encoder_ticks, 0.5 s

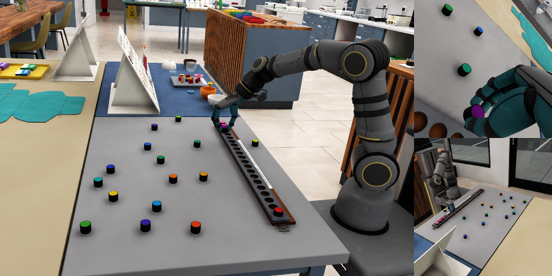R joints 31 11 -33 104 45 49 -73, 347 -344 857, 0 0 -100, 97 -25 0, 14, tips 12 25 104, 20 51 105, 5 52 105. Torso joints 362. Base. Camera 700 678 1280, -26 -88 -40, -97 25 7
2403,2176,1672,3226,2562,2609,1218,14,12,25,104,20,51,105,5,52,105,362,0,0,2048

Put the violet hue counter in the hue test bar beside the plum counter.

2474,2235,1659,3178,2615,2660,1141,0,14,36,102,19,45,104,5,47,103,362,0,0,2048
